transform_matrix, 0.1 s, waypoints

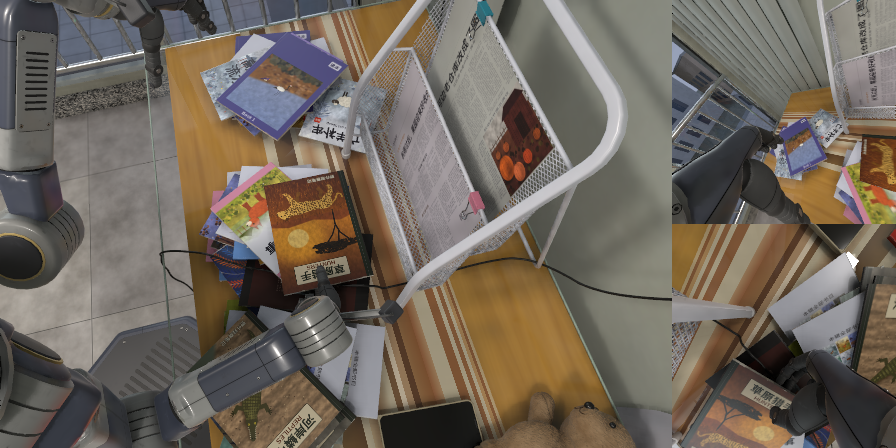R 402 -309 72, 67 57 -48, -38 -29 -88, 29, tips 15 24 125, 24 69 125, 6 69 125, -10 40 66, -21 39 59. L 519 -22 367, 0 0 -100, -100 0 0, 96, tips 15 12 123, 21 -106 124, 4 -106 125, -13 -107 122, -28 -104 102. Camera 216 -481 851, 34 25 -91, 52 -85 -4
right matrix: 0.640 -0.382 0.667 0.402 -0.768 -0.292 0.569 -0.309 -0.023 -0.877 -0.481 0.072; gripper: 0.029; thumb: 0.015 0.024 0.125; index: 0.024 0.069 0.125; middle: 0.006 0.069 0.125; ring: -0.010 0.040 0.066; little: -0.021 0.039 0.059
left matrix: 0.000 -1.000 -0.002 0.519 -1.000 0.000 0.002 -0.022 -0.002 0.002 -1.000 0.367; gripper: 0.096; thumb: 0.015 0.012 0.123; index: 0.021 -0.106 0.124; middle: 0.004 -0.106 0.125; ring: -0.013 -0.107 0.122; little: -0.028 -0.104 0.102

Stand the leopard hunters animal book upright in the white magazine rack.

right matrix: 0.643 -0.379 0.666 0.415 -0.766 -0.298 0.570 -0.298 -0.018 -0.876 -0.482 0.071; thumb: 0.015 0.025 0.124; little: -0.021 0.039 0.060
left matrix: 0.000 -1.000 -0.001 0.519 -1.000 0.000 0.000 -0.022 0.000 0.001 -1.000 0.367
